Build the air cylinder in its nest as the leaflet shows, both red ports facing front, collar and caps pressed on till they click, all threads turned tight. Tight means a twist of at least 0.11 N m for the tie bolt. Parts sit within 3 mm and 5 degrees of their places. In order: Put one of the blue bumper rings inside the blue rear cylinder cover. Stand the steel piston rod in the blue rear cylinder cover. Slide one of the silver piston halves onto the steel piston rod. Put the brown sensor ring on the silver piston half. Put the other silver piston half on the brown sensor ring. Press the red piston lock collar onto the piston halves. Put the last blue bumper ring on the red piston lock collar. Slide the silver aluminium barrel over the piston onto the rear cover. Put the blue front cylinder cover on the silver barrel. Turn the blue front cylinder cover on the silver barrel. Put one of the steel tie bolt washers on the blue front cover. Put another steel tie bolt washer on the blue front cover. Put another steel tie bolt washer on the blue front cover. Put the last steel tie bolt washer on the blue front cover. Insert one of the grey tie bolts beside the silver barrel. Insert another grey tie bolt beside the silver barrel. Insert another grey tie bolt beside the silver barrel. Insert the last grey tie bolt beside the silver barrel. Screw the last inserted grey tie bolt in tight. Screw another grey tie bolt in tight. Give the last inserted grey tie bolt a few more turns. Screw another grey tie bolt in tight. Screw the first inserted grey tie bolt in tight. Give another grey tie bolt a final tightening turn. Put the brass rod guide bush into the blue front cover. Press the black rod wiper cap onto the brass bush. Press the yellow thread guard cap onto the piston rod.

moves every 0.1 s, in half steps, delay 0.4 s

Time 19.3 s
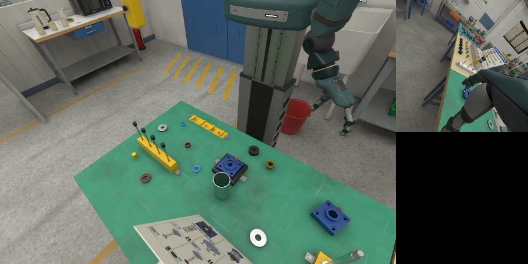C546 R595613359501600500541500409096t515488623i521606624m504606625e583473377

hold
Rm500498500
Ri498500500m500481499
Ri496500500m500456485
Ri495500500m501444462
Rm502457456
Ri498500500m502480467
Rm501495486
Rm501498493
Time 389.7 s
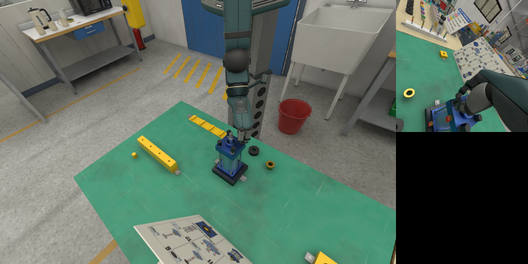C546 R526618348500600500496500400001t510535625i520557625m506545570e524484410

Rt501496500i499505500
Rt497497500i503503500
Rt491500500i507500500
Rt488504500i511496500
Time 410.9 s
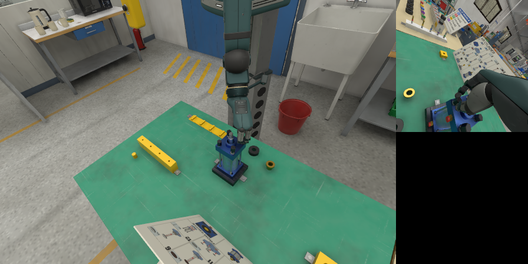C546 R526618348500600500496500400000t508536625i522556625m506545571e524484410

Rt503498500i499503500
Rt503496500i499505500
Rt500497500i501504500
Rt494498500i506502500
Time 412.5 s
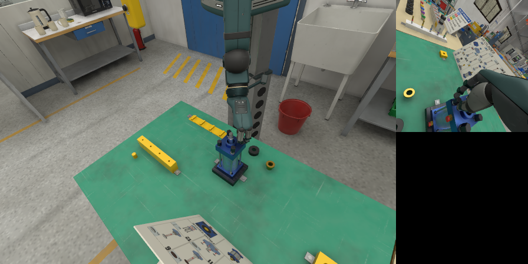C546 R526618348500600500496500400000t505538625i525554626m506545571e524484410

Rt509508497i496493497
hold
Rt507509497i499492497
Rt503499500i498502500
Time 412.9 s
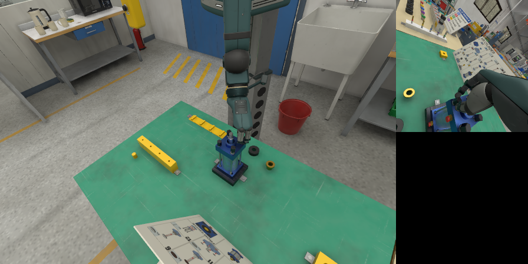C546 R526618348500600500496500400000t509536625i522556625m506545571e524484410

Rt503496500i499505500
Rt501496500
Rt496497500i503503500
Rt490501500i508500500
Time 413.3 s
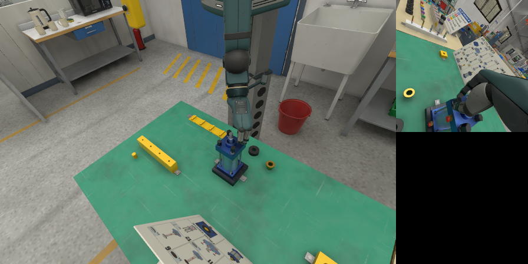C546 R526618348500600500496500400002t514534625i517558625m506545571e524484410

Rt487504500i511496500
Rt490507500i509494500
Rt497507499i504493499
Rt504509499i498492498
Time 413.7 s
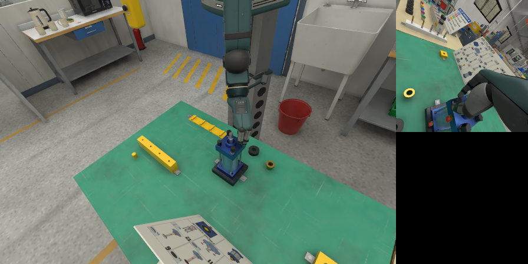C546 R526618348500600500496500400008t516530625i516562625m506545571e524484410

Rt508510499i495490498
Rt509506500i496494499
Ri497495499
Rt508505499i497495498
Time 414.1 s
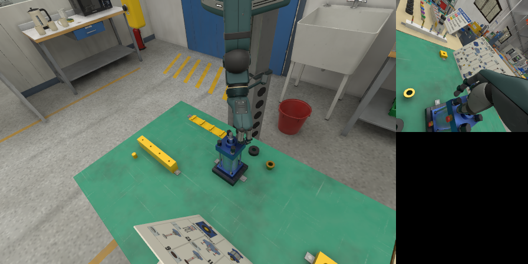C546 R526618348500600500496500400002t503534625i527558626m506545571e524484410

Rt508506498i496495497
Rt509506497i496495497
Rt510507497i496494497
Ri496493497
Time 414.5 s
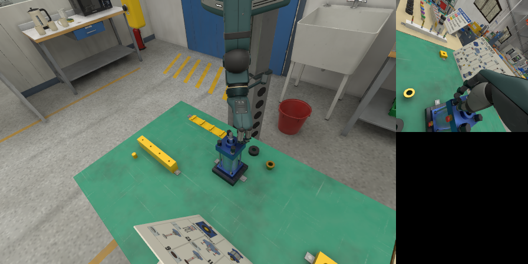C546 R526618348500600500496500400000t506538625i524554626m506545571e524484410

Rt509509497
hold
Rt504500500i499501500
Rt503497500i499504500
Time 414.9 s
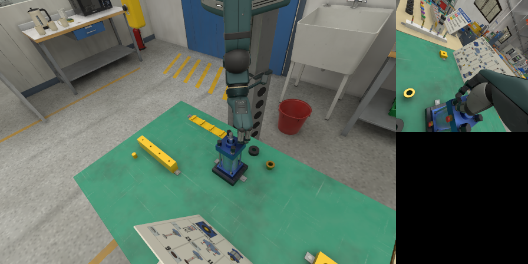C546 R526618348500600500496500400000t509536625i521556625m506545571e524484410

Rt502496500i499505500
Rt498497500i501504500
Rt492499500i506501500
Rt488503500i510497500
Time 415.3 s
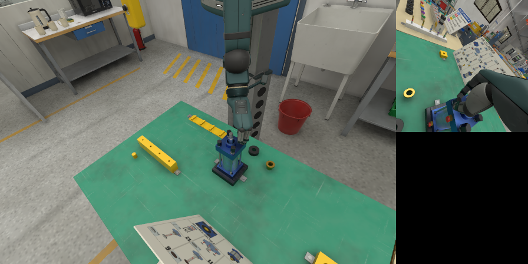C546 R526618348500600500496500400003t515534625i516558625m506545571e524484410

Rt488506500i511495500
Rt494507500i506494500
Rt501508499i500492499
Rt507510499i495490498
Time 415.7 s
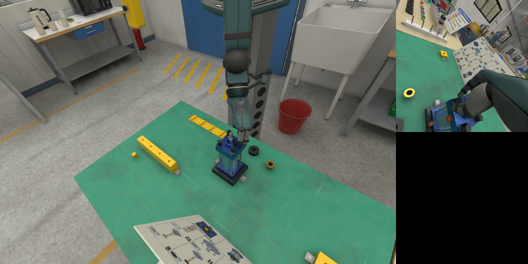C546 R526618348500600500496500400009t515530625i516563625m506545571e524484410

Rt508509498i495490497
Rt508505499i496495498
Rt508505499
Rt509505499i497495498
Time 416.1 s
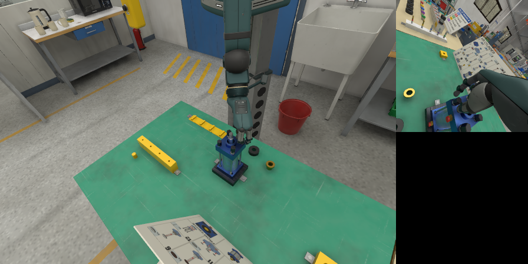C546 R526618348500600500496500400000t504537625i527556625m506545571e524484410

Rt509506498i497495497
Rt509507498i496494498
Rt509507497i496494497
Rt509508497i496493497
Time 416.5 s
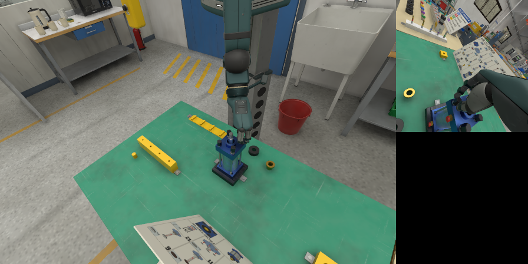C546 R526618348500600500496500400000t506538624i524554625m506545571e524484410

Rt508509497i498492497
hold
Rt503498500i499503500
Rt502495500i499505500
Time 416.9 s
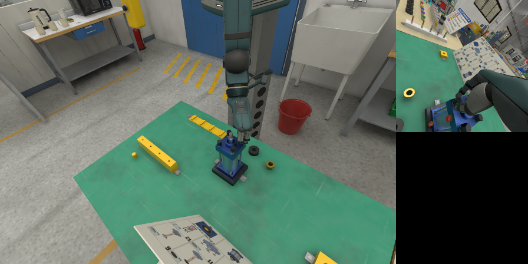C546 R526618348500600500496500400001t510535625i520557626m506545571e524484410

Rt500496500i500505500
Rt495498500i504503500
Rt490502500i509499500
Rt488505500i511495500
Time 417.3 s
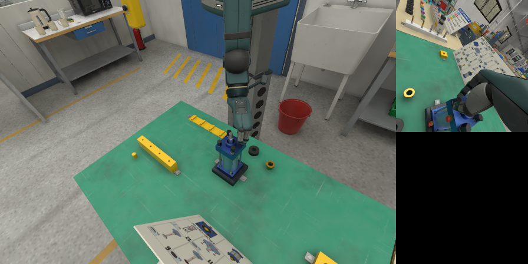C546 R526618348500600500496500400003t515534625i516559626m506545571e524484410

Rt491507500i508494500
Rt498508499i502493499
Rt505509499i497491498
Rt508509499i495490498
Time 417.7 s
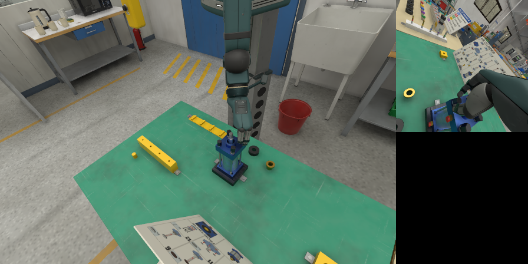C546 R526618348500600500496500400009t513530625i518563625m506545571e524484410

Rt508505500i496494499
Rt508505499
Rt508505499i497495498
Rt509506498i497495497
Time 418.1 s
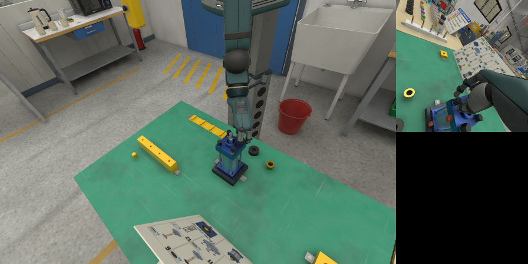C546 R526618348500600500496500400000t504538624i526555625m506545571e524484410

R500502502t509506498i496495497
Rt509507498i496494497
Rt509508497i496493497
Rt509508497
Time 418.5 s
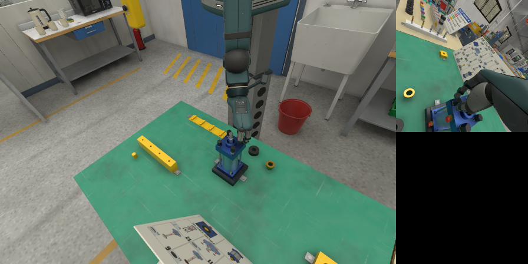C546 R526618348500600500496500400000t507537625i523555626m506545571e524484410

Rt508509497
Rt504499500i499501500
Rt503496500i499504500
Rt502495500i499505500
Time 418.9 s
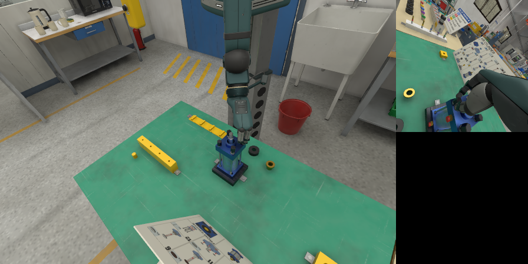C546 R526618348500600500496500400001t511535625i518558626m506545571e524484410

Rt497497500i502503500
Rt491500500i507500500
Rt487504500i511496500
Rt489506500i511495500
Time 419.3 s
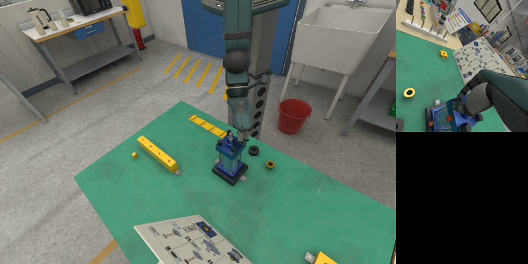C546 R526619348500600500496500400005t516533625i516560626m506545571e524484410

Rt496507500i505494500
Rt503509499i499492498
Rt507510499i494490498
Rt509506499
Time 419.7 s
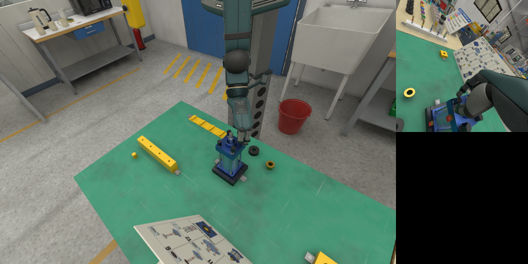C546 R526619348500600500496500400007t509531625i522562626m506545571e524484410

hold
Ri497495498
Rt508506498i497495497
Rt508507498i496495497
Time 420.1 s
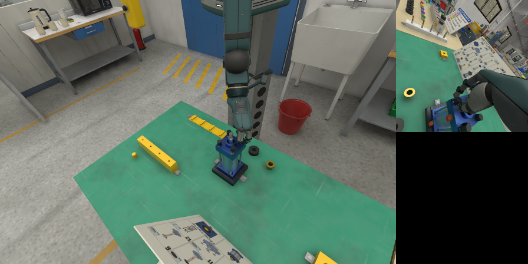C546 R526619348500600500496500400000t505538625i526554625m506545571e524484410

Rt509507498i496494497
Rt509508497i496493497
hold
Rt507509497i498492497
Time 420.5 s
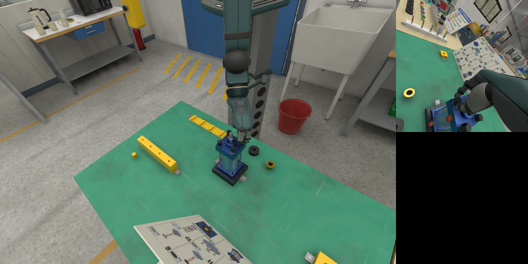C546 R526618348500600500496500400000t508536625i523555626m506545571e524484410

Rt504500500i498501500
Rt503497500i498503500
Rt502495500i499505500
Rt499496500i501503500
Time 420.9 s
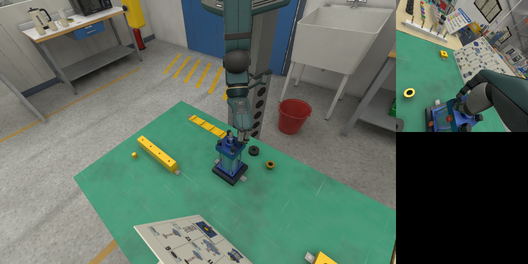C546 R526619348500600500496500400002t513534625i518558626m506545571e524484410

Rt494498500i506502500
Rt489503500i510498500
Rt488506500i511495500
Rt492507500i507494500
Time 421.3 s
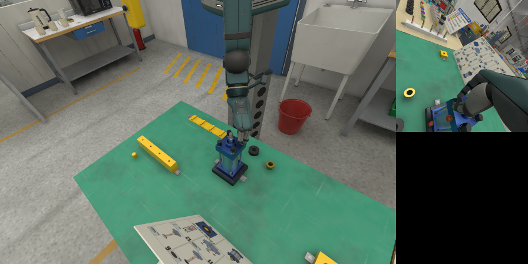C546 R526619348500600500496500400006t516532625i515561626m506545571e524484410

Rt500508499i501492499
Rt506509499i496490498
Rt508509498i495490497
Rt508505499i496495498
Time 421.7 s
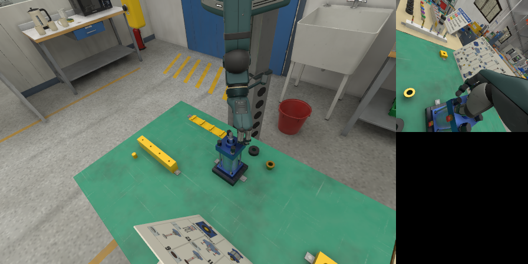C546 R526619348500600500496500400006t507532625i525561626m506545571e524484410

hold
Rt508505499i496495498
Rt508506498
Rt509506498i496494497
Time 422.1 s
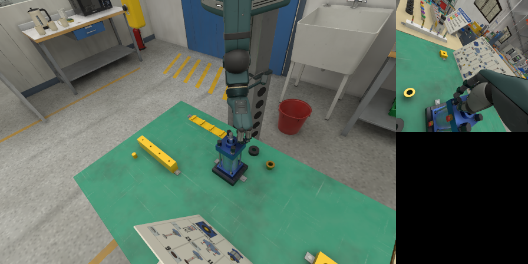C546 R526619348500600500496500400000t506538624i525554625m506545571e524484410

Rt509507498i496494497
Rt509508498i496493497
Rt508509497
hold
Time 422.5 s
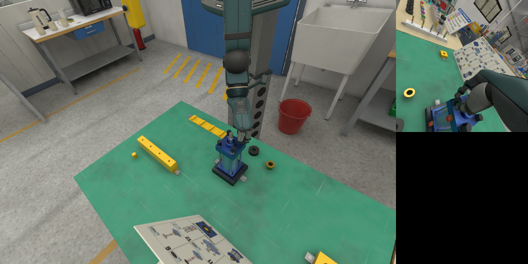C546 R526619348500600500496500400000t508536625i522556626m506545571e524484410

Rt503498500i498502500
Rt502495500i498505500
Ri499505500
Rt496497500i504503500
